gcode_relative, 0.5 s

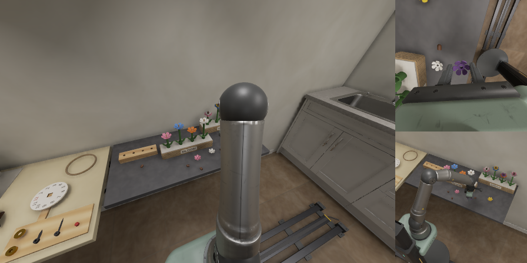R 456 -229 98, 1 0 -100, -96 -26 -1, 41. Base. Camera 12 120 665, 73 -27 -63, -35 -94 0

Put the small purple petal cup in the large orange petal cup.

G91 G1 X79.9 Y89.2 Z77.6 A0.3 B0.0 C9.2 S37.6
